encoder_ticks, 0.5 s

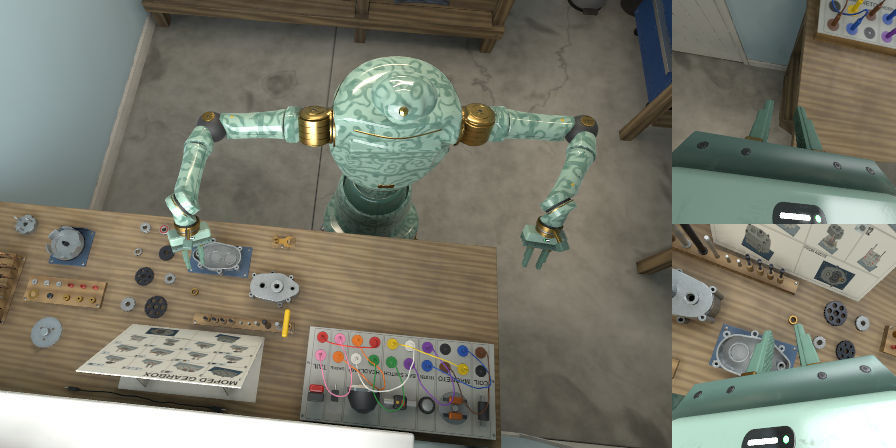R joints 133 99 -109 96 110 -83 -5, 469 -601 157, 55 -3 -83, 37 -89 28, 30. L joints 115 91 -96 123 102 -77 46, 485 403 154, 56 -10 -82, -18 -98 -1, 30. Torso joints 266. Base. Camera 829 -194 1477, -34 1 -94, 1 100 1
3564,3172,804,3141,3296,1108,1987,30,3352,3079,960,3449,3208,1172,2575,30,266,0,0,2048

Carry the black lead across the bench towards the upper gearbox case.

3564,3172,804,3140,3297,1108,1986,30,3352,3079,960,3450,3208,1171,2576,30,266,-37,-66,2094
